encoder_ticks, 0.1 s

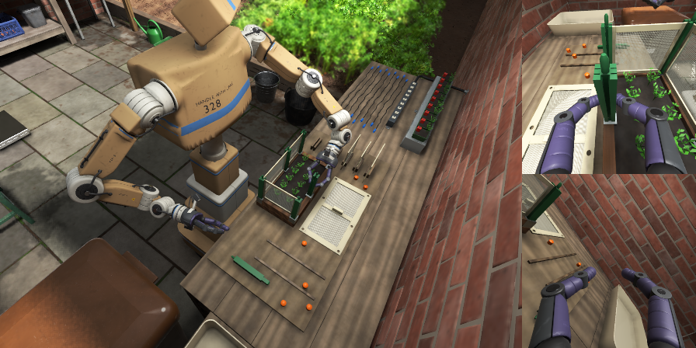R joints -21 62 -49 113 55 10 79, 363 -344 234, 97 25 0, 16 -60 78, 38, tips 0 -28 146, 0 27 147. L joints 69 14 -100 31 -33 55 127, 507 78 162, 1 -86 -51, -100 -1 0, 15, tips 0 15 144, 0 -16 146. Torso joints 647. Base. Camera 675 -620 1073, -33 52 -79, 82 58 4
1809,2752,1492,3337,2670,2165,2952,38,0,-28,146,0,27,147,2830,2202,906,2398,1673,2678,3493,15,0,15,144,0,-16,146,647,0,0,2048

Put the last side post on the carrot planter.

1809,2752,1492,3337,2670,2165,2952,38,0,-28,146,0,27,147,2822,2182,886,2358,1694,2703,3503,0,0,-18,123,0,33,109,647,0,0,2048
